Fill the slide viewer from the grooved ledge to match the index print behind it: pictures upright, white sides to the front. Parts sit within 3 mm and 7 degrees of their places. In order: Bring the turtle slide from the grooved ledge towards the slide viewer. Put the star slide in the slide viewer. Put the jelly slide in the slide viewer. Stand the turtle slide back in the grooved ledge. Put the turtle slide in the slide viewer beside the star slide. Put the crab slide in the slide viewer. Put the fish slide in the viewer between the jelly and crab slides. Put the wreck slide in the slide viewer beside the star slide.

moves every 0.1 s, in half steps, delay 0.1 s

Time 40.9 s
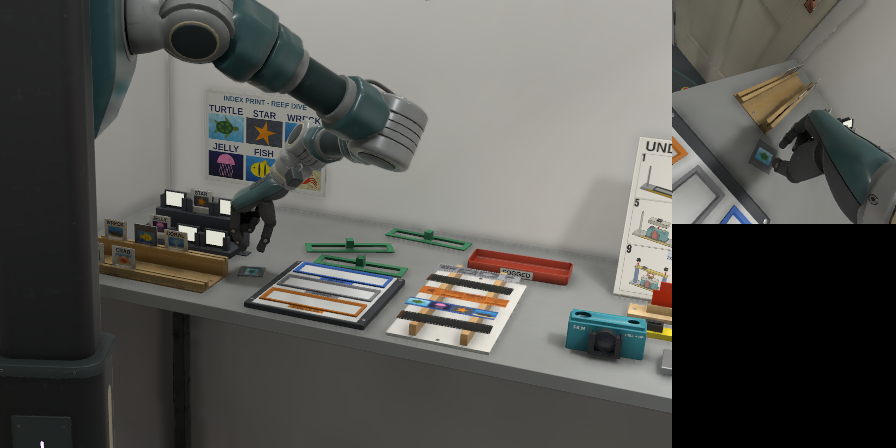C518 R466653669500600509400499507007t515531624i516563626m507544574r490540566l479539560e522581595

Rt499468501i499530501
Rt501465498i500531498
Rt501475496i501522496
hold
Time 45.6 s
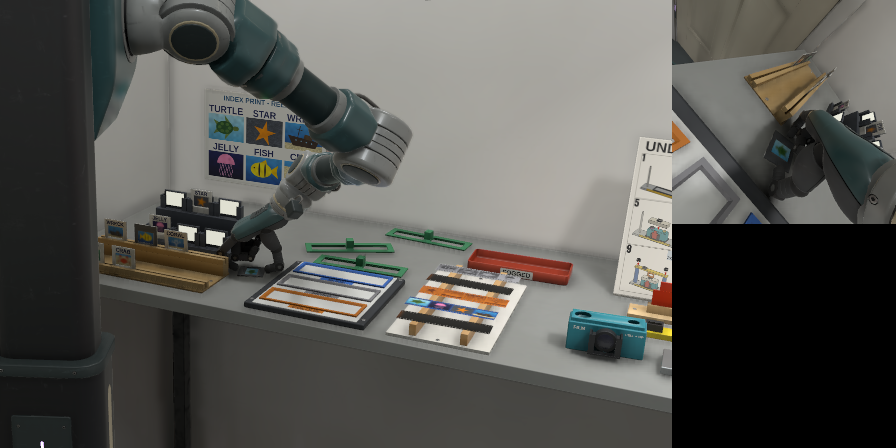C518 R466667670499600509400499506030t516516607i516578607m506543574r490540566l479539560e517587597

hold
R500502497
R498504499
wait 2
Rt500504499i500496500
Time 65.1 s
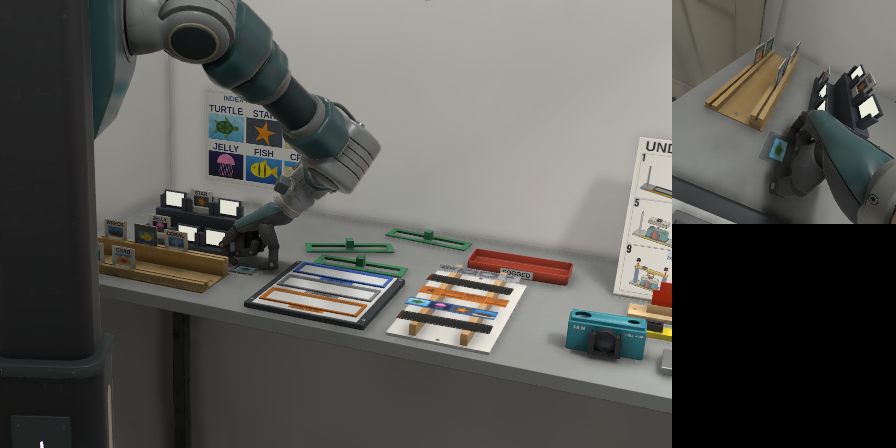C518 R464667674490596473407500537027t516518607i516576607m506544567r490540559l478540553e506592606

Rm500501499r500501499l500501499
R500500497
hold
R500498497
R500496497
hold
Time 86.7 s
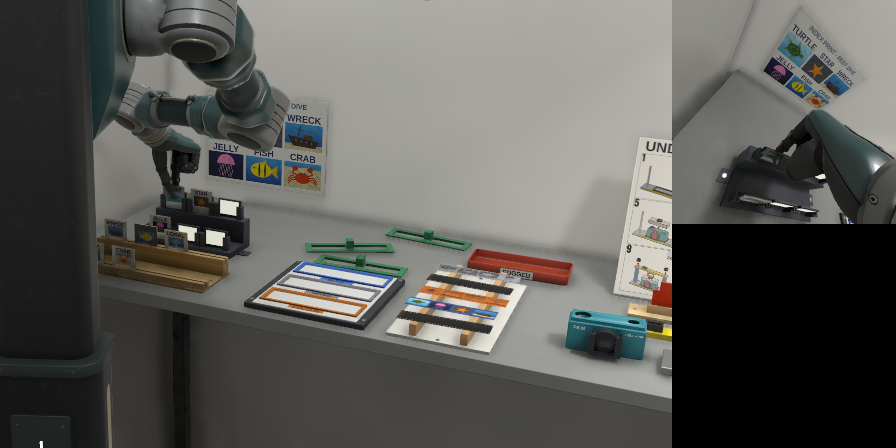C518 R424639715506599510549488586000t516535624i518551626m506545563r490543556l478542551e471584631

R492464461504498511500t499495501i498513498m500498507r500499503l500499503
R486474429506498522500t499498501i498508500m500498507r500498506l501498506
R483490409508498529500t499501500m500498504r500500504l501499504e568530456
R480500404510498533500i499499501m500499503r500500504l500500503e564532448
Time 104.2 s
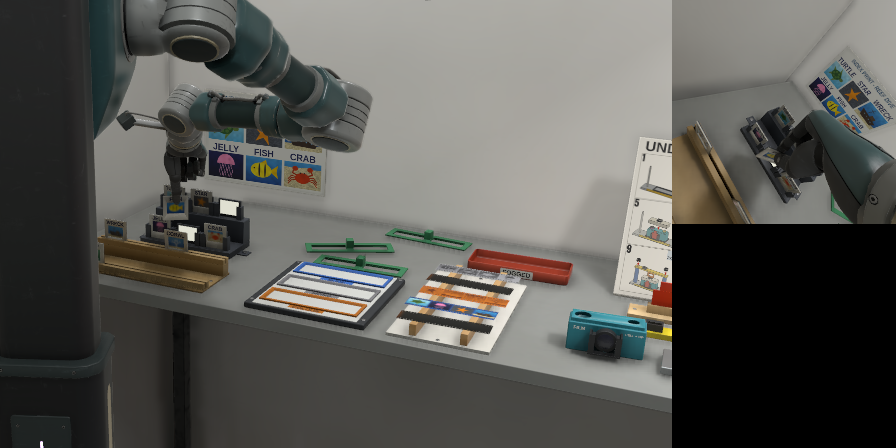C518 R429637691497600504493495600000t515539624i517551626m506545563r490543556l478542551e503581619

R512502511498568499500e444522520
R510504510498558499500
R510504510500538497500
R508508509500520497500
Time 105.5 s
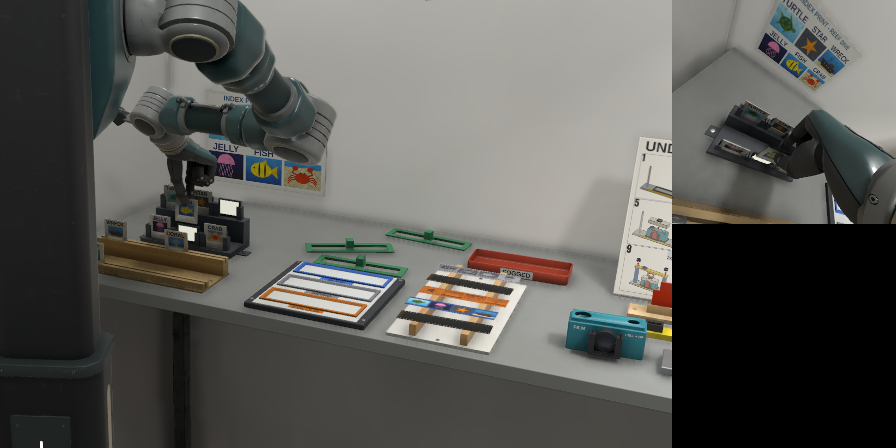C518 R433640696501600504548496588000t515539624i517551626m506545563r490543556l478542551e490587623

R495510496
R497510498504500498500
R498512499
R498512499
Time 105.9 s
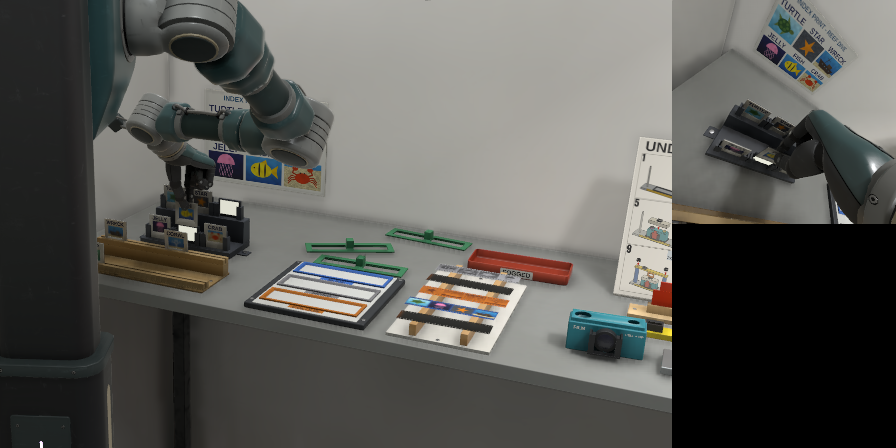C518 R433642696503600508549491587000t515539624i517551626m506545563r490543556l478542551e489588622

R498510499
R498508499
R498510499
R498510499
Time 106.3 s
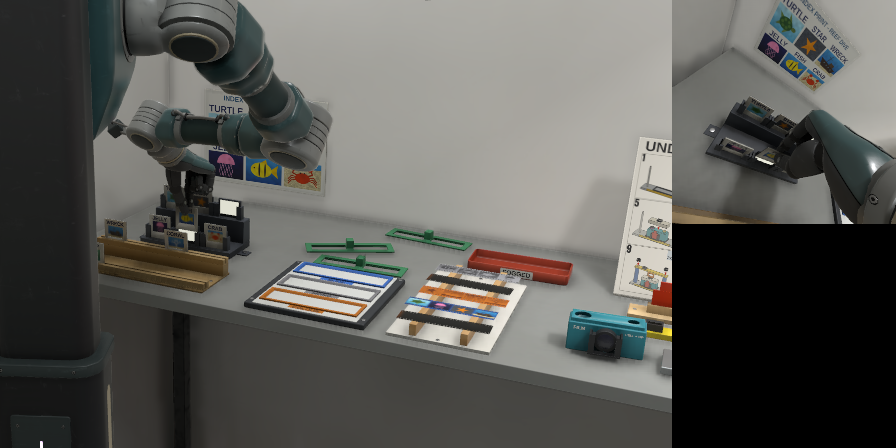C518 R433644696503600509548491587000t515539624i517551626m506545563r490543556l478542551e488589622

R497510498
R498508499
R500510497
R500510497t503511497l500500499
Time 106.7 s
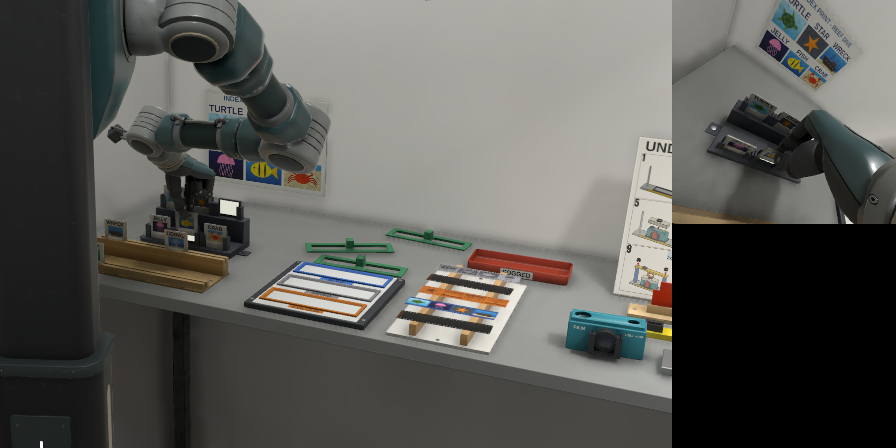C518 R433647696503600509548491587000t515539624i517551626m506545563r490543556l478542551e488590621

R497510498
R497510498
R498510499
R500510497
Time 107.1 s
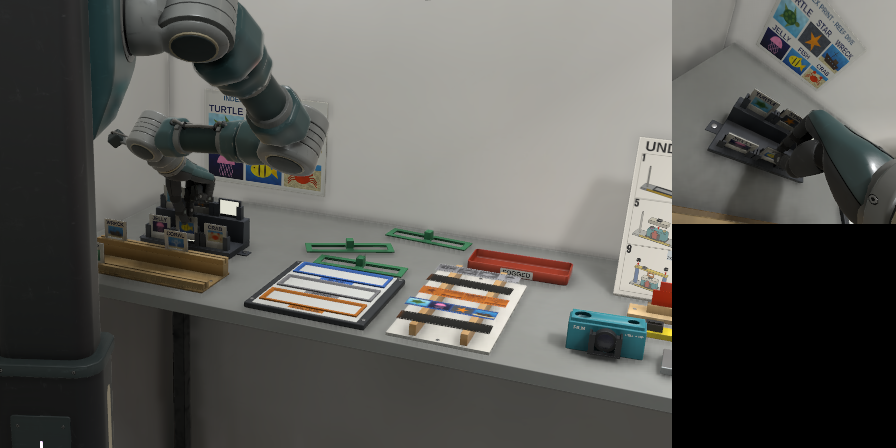C518 R433649696503600509548491587000t516539624i517551626m506545563r490543556l478542551e487591621

R500510497
R498508499
hold
R498498499
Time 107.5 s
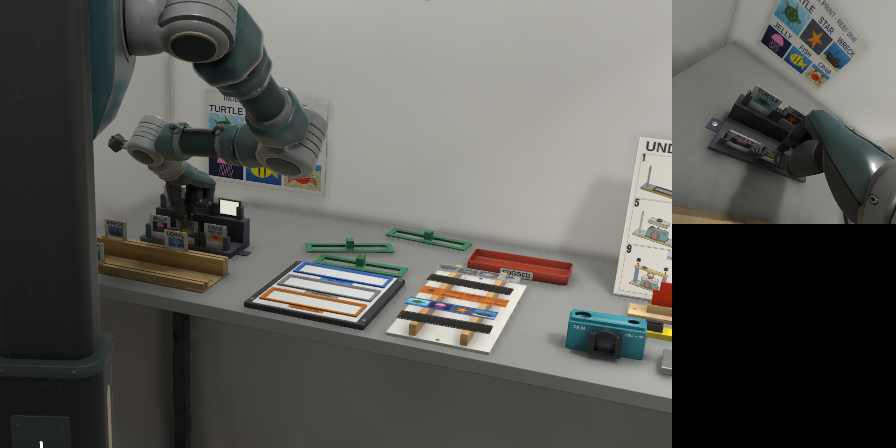C518 R433651696503600509548491587000t516539624i517551626m506545563r490543556l478542551e487591620

hold
R498500499
hold
hold
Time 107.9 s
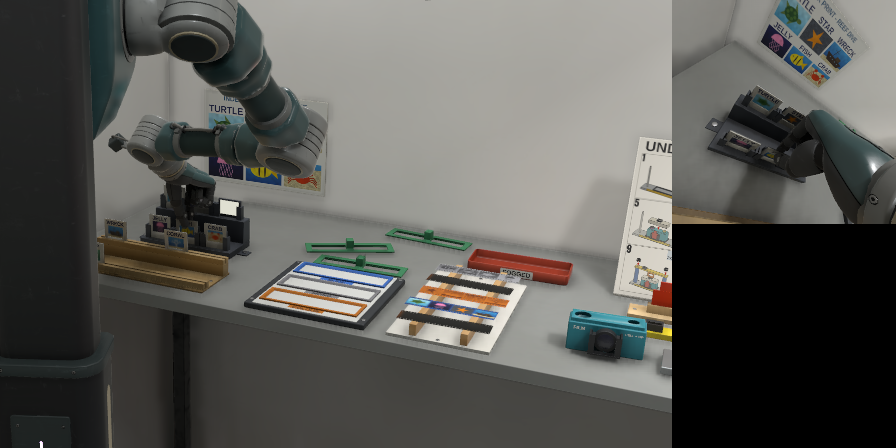C518 R433651696503600509548491587000t516539624i517551626m506545563r490543556l478542551e487591620

hold
Rt502507498i501494498
R497498498t500501500i500499500
Rt500499500i500501500
Rt500499500i500501500
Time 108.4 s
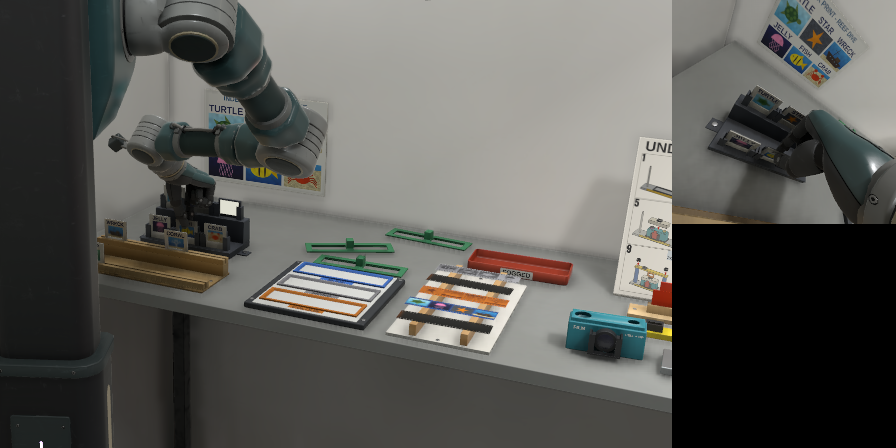C518 R433650696503600509548491587000t516538625i517552626m506545563r490543556l478542551e487591620

R500498497t501498500i500502500
R498496496t501498500i500503500
R498482496t500493500i498511500m500500502r500498502l501499502
R495470496500500503500i498509500m500500504r500499504l500499503
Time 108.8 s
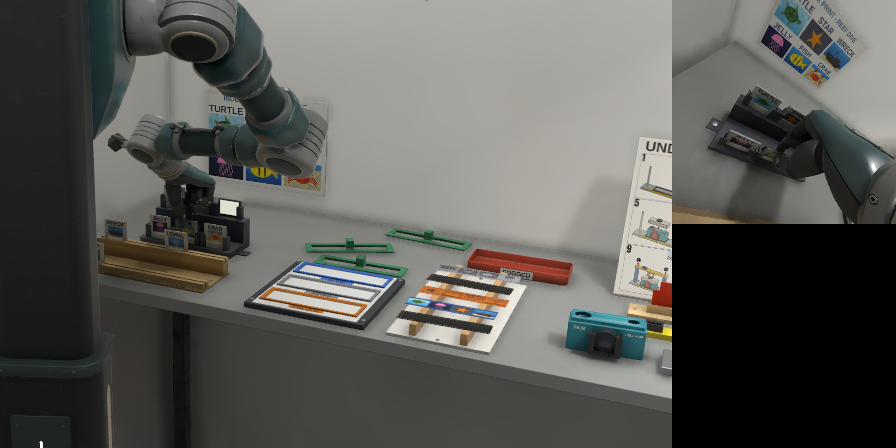C518 R433650696503600509548491587000t516536625i517554626m506545563r490543556l478542551e487591620

R484466491505500514500t499497500m500499504r500498507l501498506
R471474483507500523500m500499507l500500504
R460482477510500530500m500500504r500500503l501500502
R455486476511498531500m500501504r500500502l501500502
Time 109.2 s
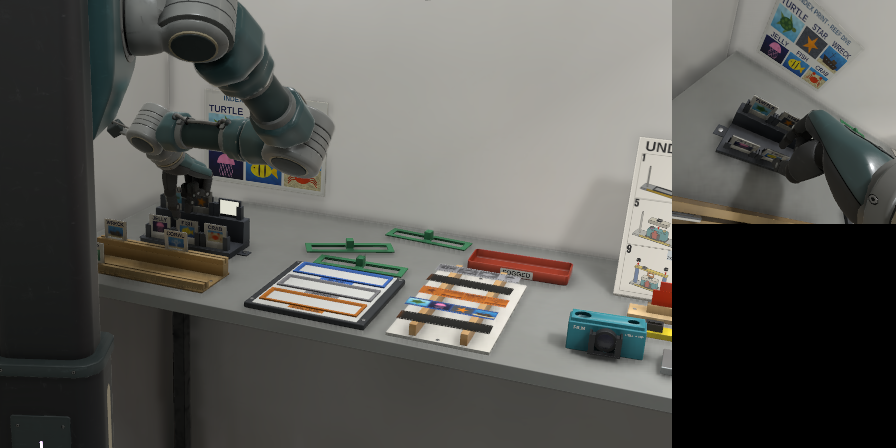C518 R430644694494599511549493587008t515530625i515563626m506544568r490541562l478540556e490591619

R454492475511498531500m500500502r500500502l500500502
R451494475511498531500m500500503r500500502l500500502e510516477
R451496475510500533500e508516476
R453498476510500533500r500499501
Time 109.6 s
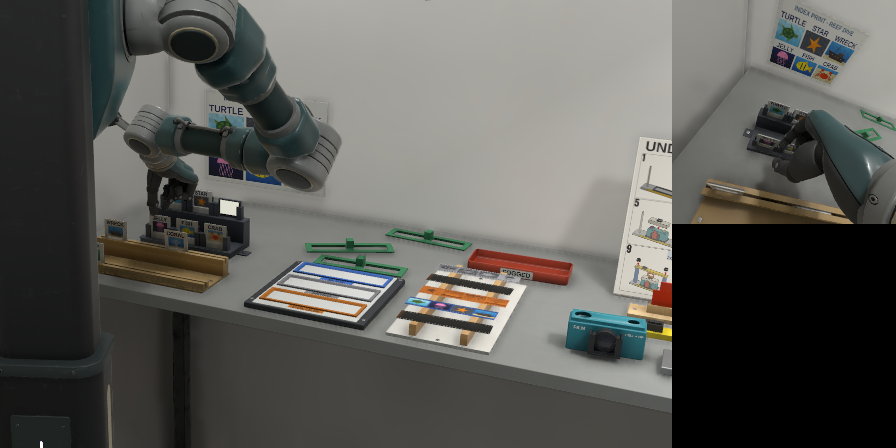C518 R419642689471594519549498587008t515531625i515563626m506544573r490541565l478540558e492595614

R454502475510498533500m500500501
R452506474511498531500l501499501
R453510476509500527500
R456514479507500523500
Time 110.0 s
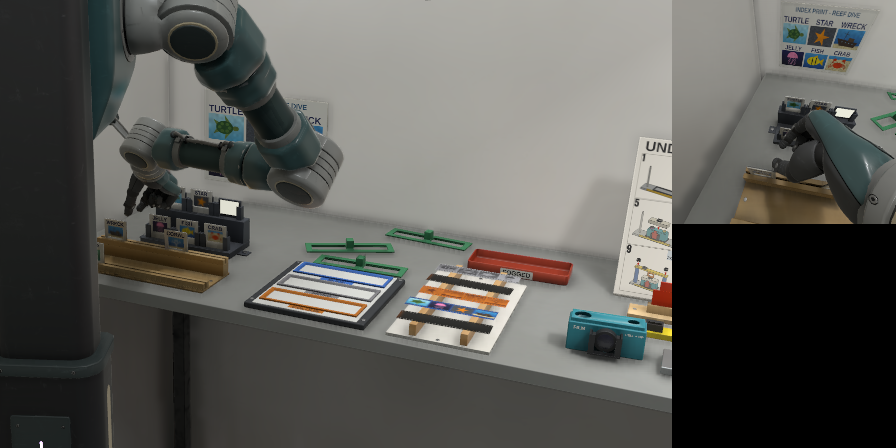C518 R409642685450583525549503587008t515531625i515563626m506544574r490540566l478539559e492600607

R471522485
R486526492502500504500e493508492
R495522496e497502500
R498512499
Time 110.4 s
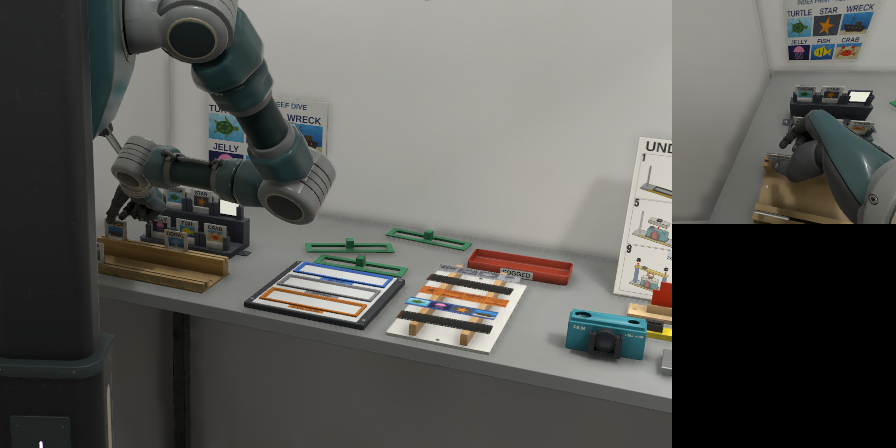C518 R402646682442576528548506587008t515531625i515563626m506544574r490540566l479539560e490604603

R498506499
hold
hold
hold
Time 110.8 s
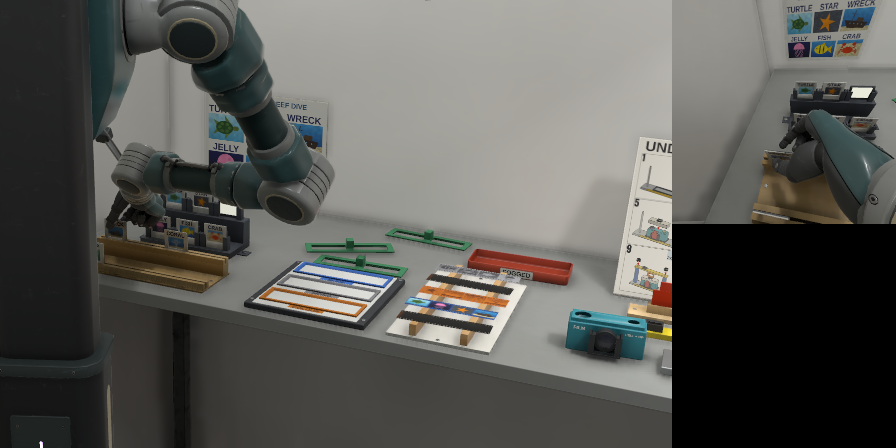C518 R402648682442576528549506587008t515531625i515563626m506544574r490540566l479539560e489604603

R497500498t500506500i501494500
R497502498502498501500
Rt500506500i501493500
Rt500506500i501493500
R498500499t500505500i501493500
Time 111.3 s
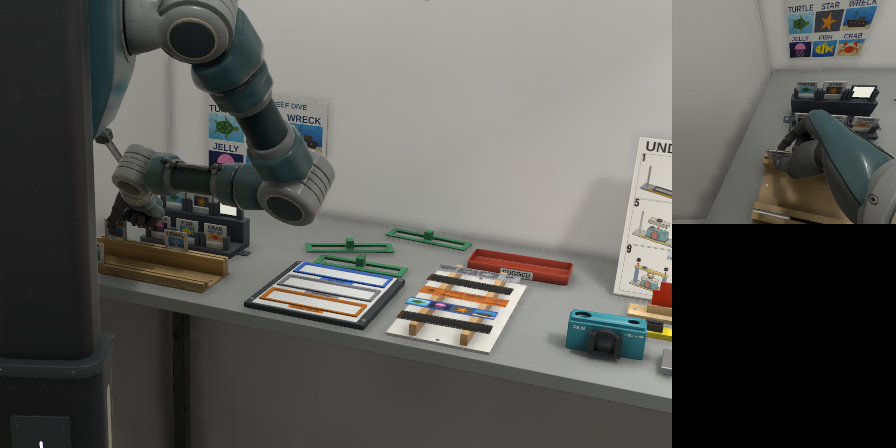C518 R402648682441576528548505588000t515536625i516557626m506544574r490540566l479539560e490605603

Rt500504499
Rt501506498i501494498m500500499
Rt501510496i501490496m500500497r500500497l500500498
Rt501512495i502487495l501500497
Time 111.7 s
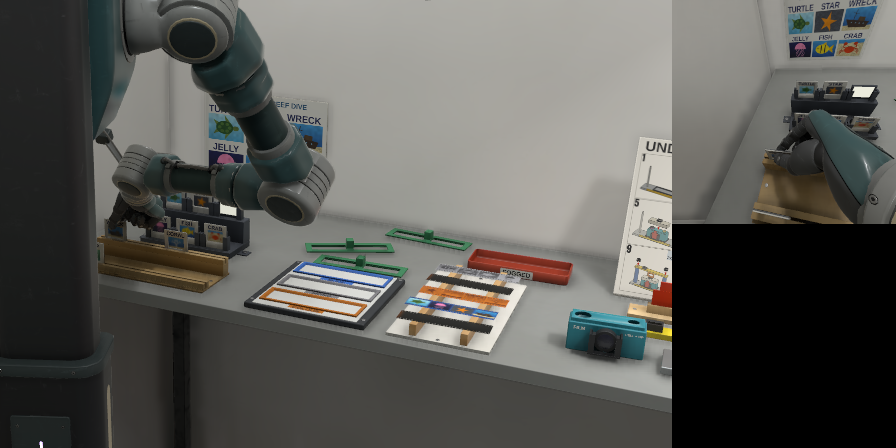C518 R402648682441576528548505588000t515539625i517554626m506544574r490540566l479539560e490605603

Rm500500497r500500497
R498496499m500500497r500500497l501501497
R498492499m500500497r500500497
R498482499m500500497r500500497l500500498
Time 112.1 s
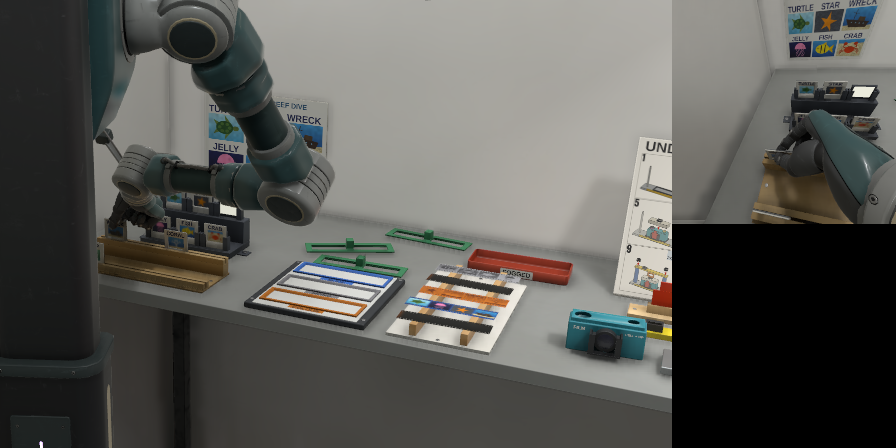C518 R402648682441576528548505588000t515540624i517553626m506544570r490540562l479539556e490605603

R501468498m500500497r500501497l500500498
R510452503
R526442509m500500497r500501498l500501498
R547442518e543464515
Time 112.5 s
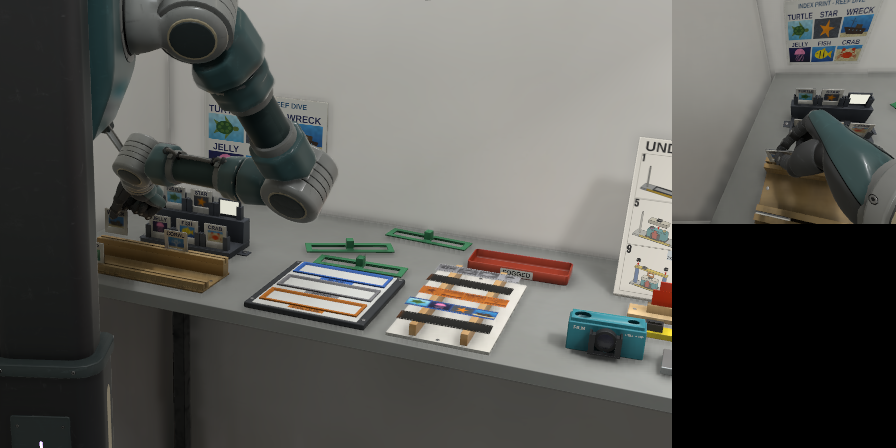C518 R403642682441576528548505588000t515540624i517553626m506544566r490540559l479540553e491603604

R567444528e558454514
R580454533m500501498r500501499l500501499e562452504
R586462533e560454498
R587470534e556456492
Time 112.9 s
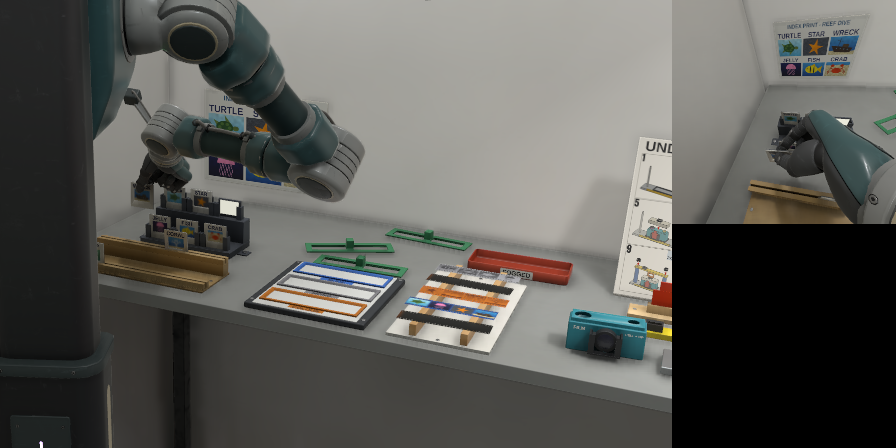C518 R416631688441576528548505588000t515540624i517553626m506544564r490541557l478541552e502595606

R589476535r500501499e552456492
R591482536e547456491
R589488535e543458490
R583496533
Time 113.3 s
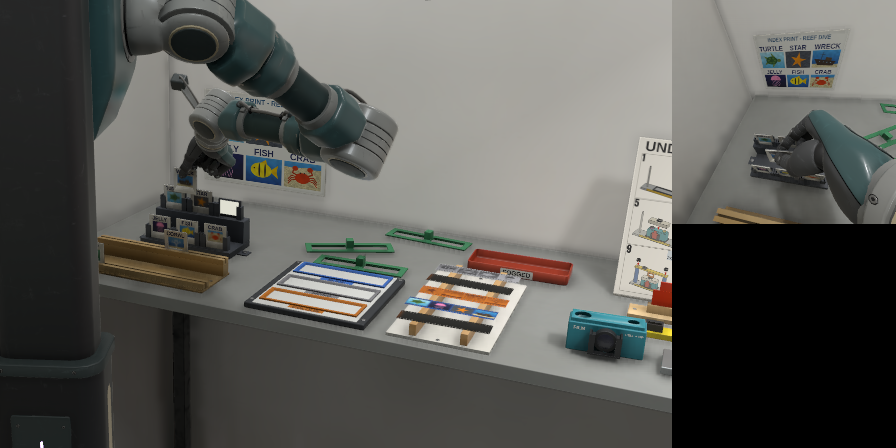C518 R435626696441576528548505588000t515540624i517553626m506545563r490542556l478541551e514585604

R575504530
R555512520
R533516513
R512516504
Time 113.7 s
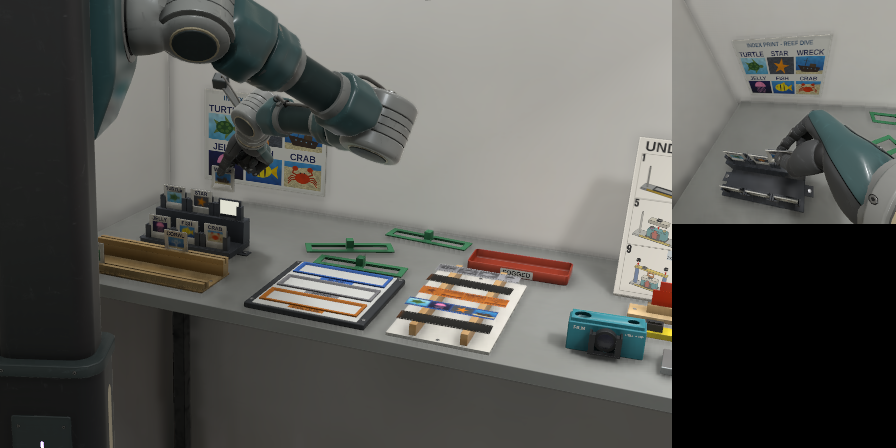C518 R451627703441576527548505588000t515540624i517553626m506545563r490542556l478541551e519580602

R501512498
R497506498
hold
hold
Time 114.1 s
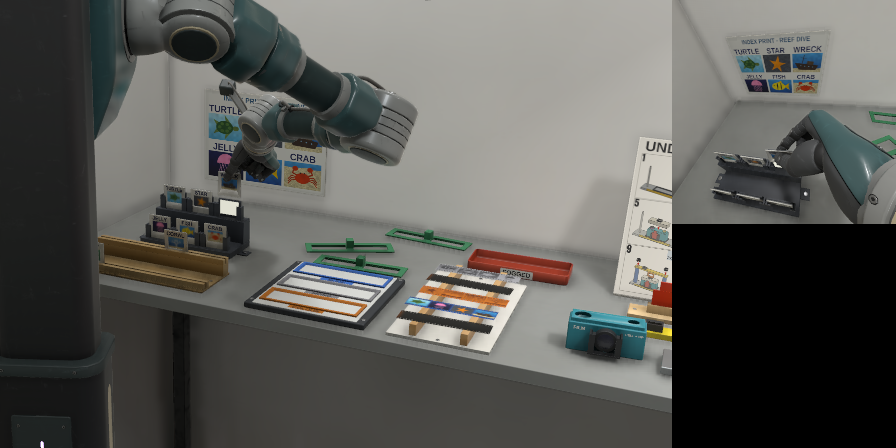C518 R453629704441576528548505588000t515540624i517553626m506545563r490542556l478541551e519580601

R498500496
hold
hold
R498500499501500498500
R498504496502504497500t502512496r499501499
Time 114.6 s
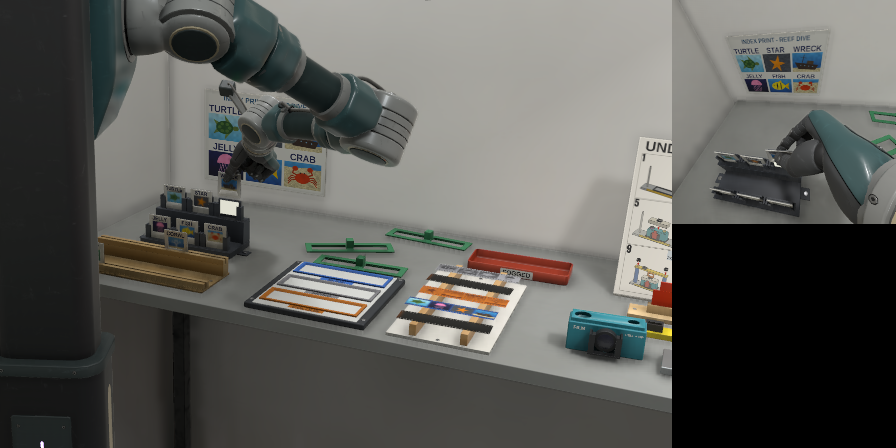C518 R453630703441576528548505588000t515540624i517553626m506545563r490542556l478541551e519580601

R495508494502506497500
R495508494504506498500
R495508496
R497510498
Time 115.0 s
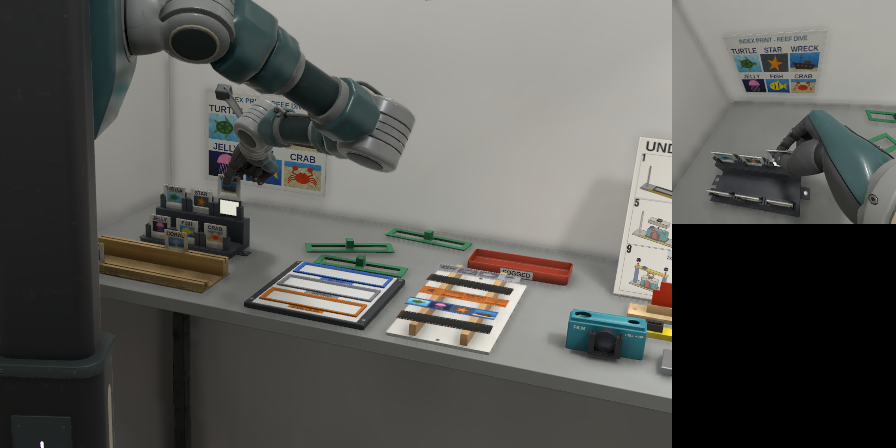C518 R453631703443576531551503586000t515540624i517553626m506545563r490543556l478541551e518583600

R498510499
R498510499
R498510499
R498510499
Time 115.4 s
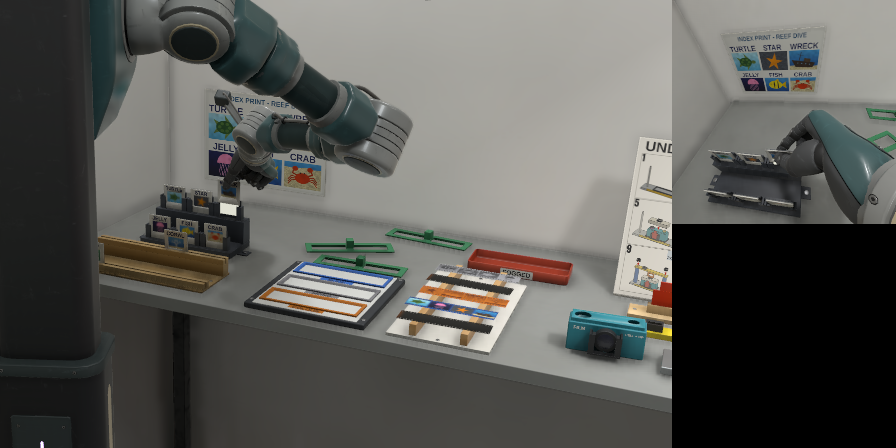C518 R453633703443576532551502586000t515540624i517553626m506545563r490543556l478541551e517584600

R500512497
R498510496
R497510498
R497510498
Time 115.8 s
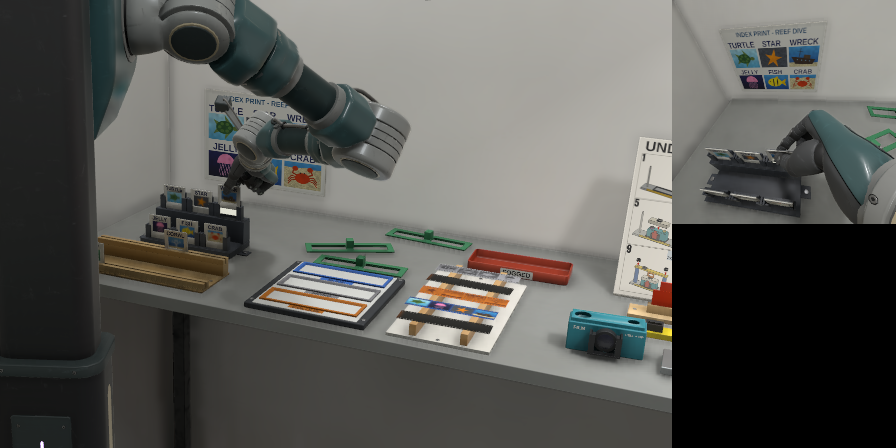C518 R453636703443576532551502586000t515540624i517553626m506545563r490543556l478541551e517585600

R498510499
R498510499e499498504
R497510498
R498510496
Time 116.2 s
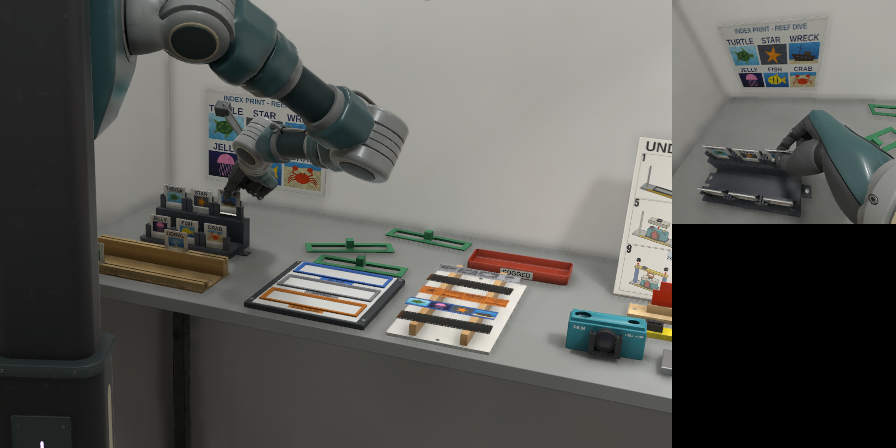C518 R453639703443576532551502586000t515540624i517553626m506545563r490543556l478541551e516586600

R498510496
hold
R498498499
hold
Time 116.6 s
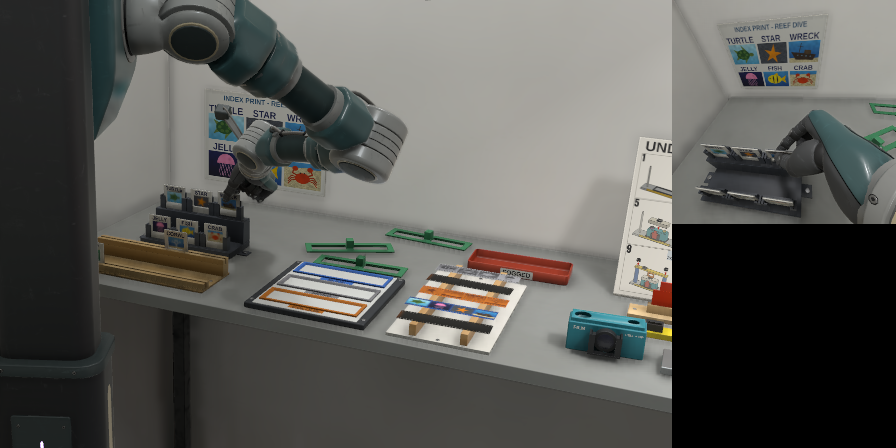C518 R453640703443576532551502586000t515540624i517552626m506545563r490543556l478541551e516586600

hold
hold
hold
hold
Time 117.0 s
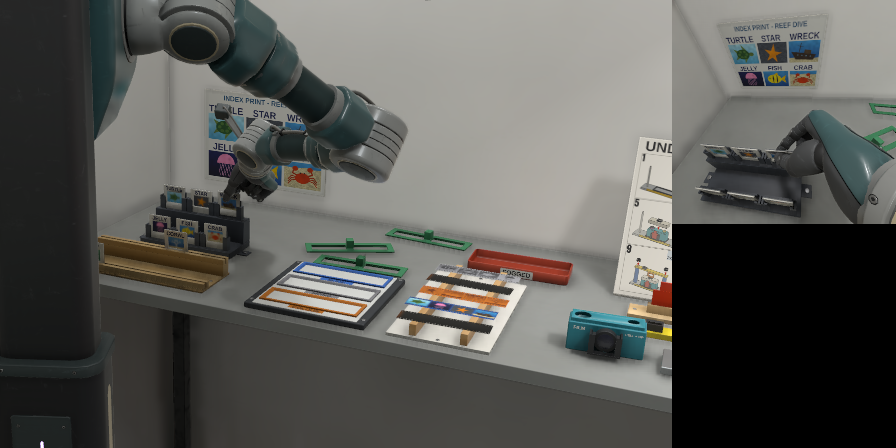C518 R453639703443576532551502586000t515540624i517552626m506545563r490543556l478541551e516586600

R498498496t502507498i501493498
Rt500501500i500499500
Rt500499500i500501500
R498498499t500499500
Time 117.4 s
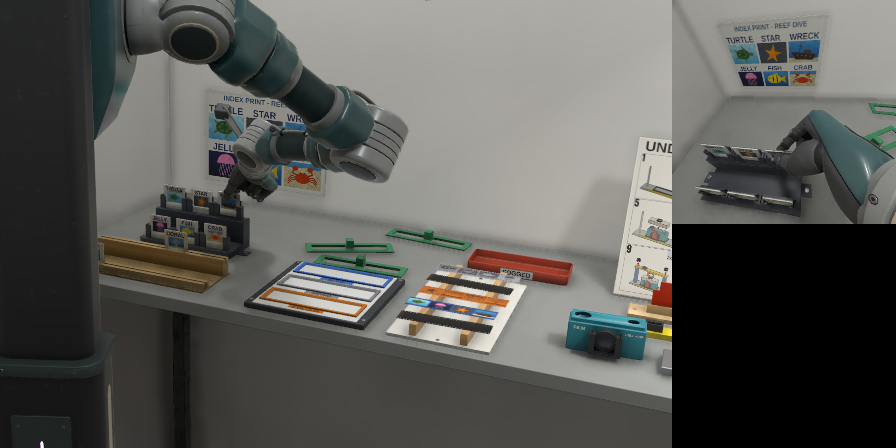C518 R453639703443576532551502586000t515539625i517553626m506545563r490543556l478541551e516586600

Rt500498499i500502499
R498494499t500498500i500503500
R497480498t500493500i499509500m500499503r500498502l500499502
R496464495t500488500i498513500m500500504r500499504l501497503
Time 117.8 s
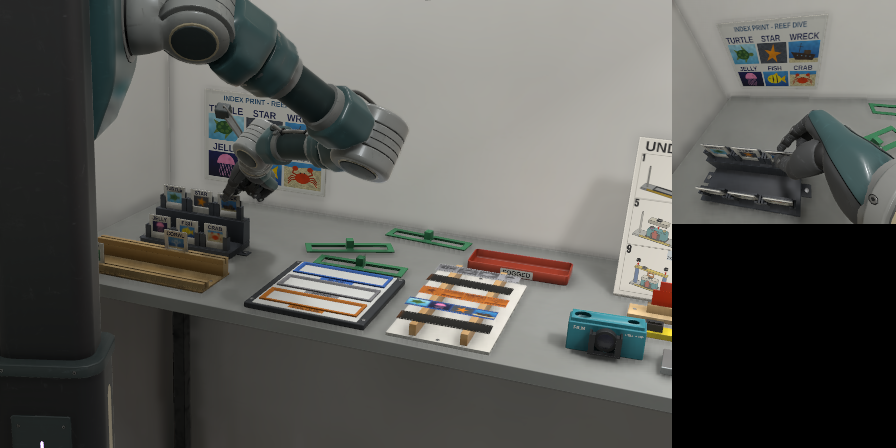C518 R453639703443576531551503586000t515536624i517556626m506545563r490543556l478541551e516586600

R499448479t500486500i498515500m500497505r501497505l501498505
R500444457498496499500i499510500m500499506r500499506l501499503
R499458429500492497500m500501504
R498478410500488497500m500501505r500501503l500500502e546466452
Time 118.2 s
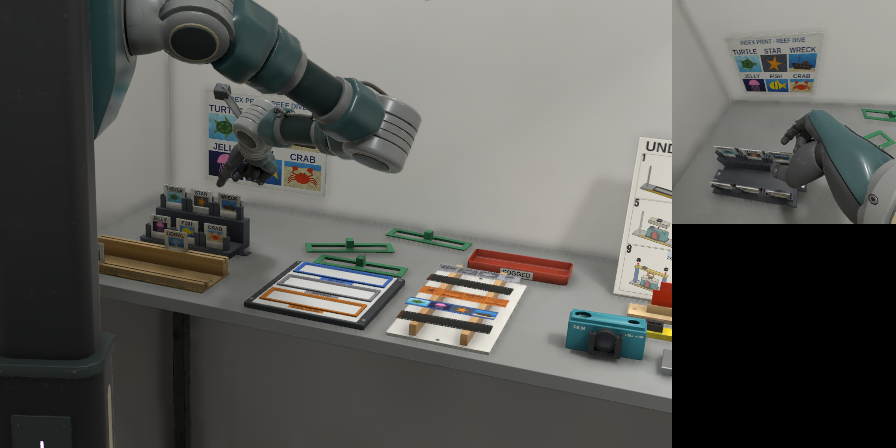C518 R453628697443576530550502587020t515522624i515572626m507543570r490540562l479539556e520582598

R497492402500486497500m500500502r500500502e546464447
R497494402500486497500m500500502r500500502e541462446
R495496408498486499500m500500501l501500502
R496496419498488499500r500500501
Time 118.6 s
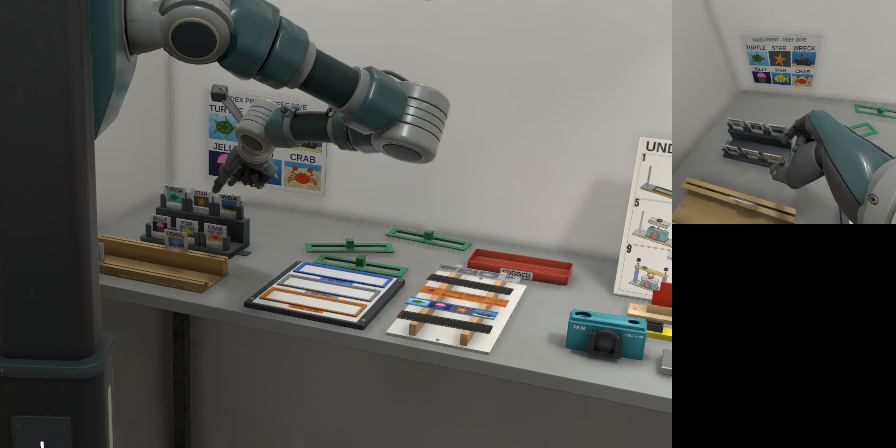C518 R453626677442578525541501591022t515521624i515573626m507544573r490540565l478539558e530575587

R498498440500492497500
R497498460498494499500
R497498480
R497498490500498500500
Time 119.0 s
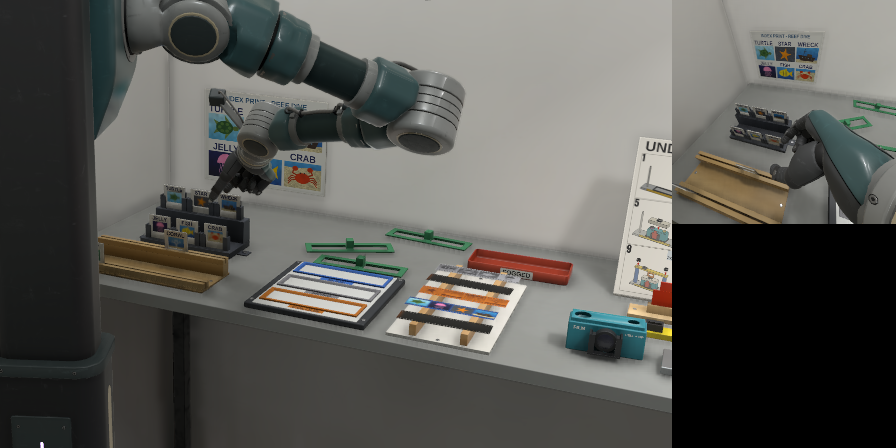C518 R453626665442578521536502593022t515521624i515573626m507543574r490540566l479539559e534570580

hold
R498500499
hold
hold
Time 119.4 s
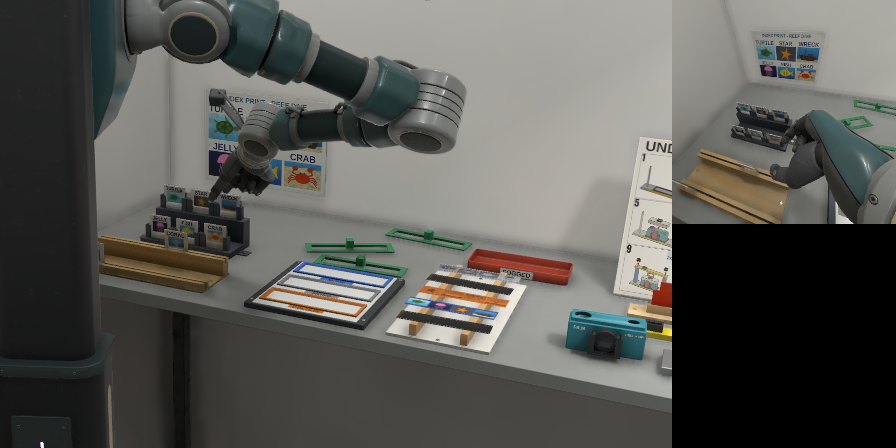C518 R453626665442578521536502593022t515521624i515573626m507543574r490540566l479539559e534569579

hold
hold
hold
hold
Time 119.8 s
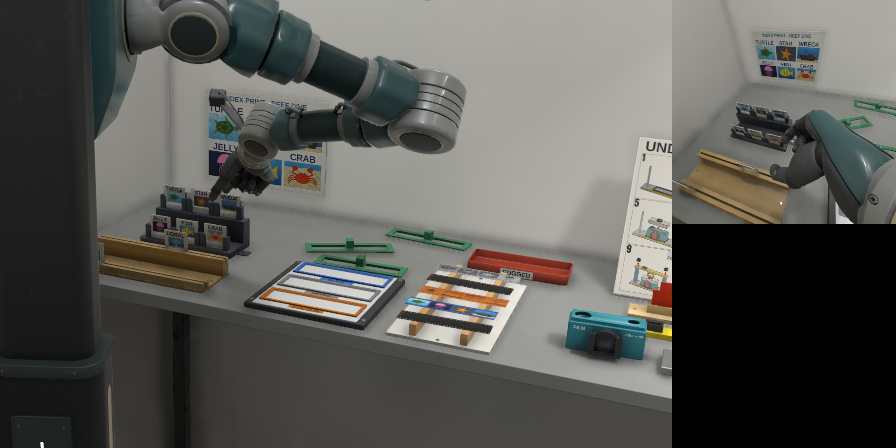C518 R453626665442578521536502593022t515521624i515573626m507543574r490540566l479539559e534569579

hold
hold
hold
hold
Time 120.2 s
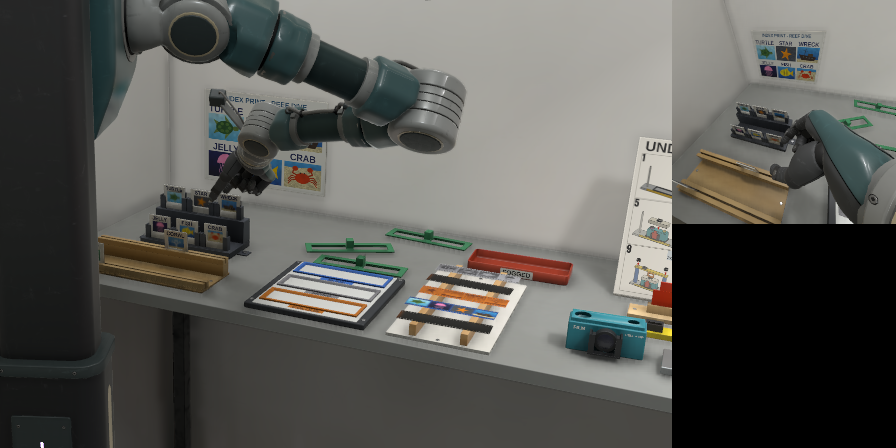C518 R453626665442578521536502593022t515521624i515573626m507543574r490540566l479539559e534569579

done
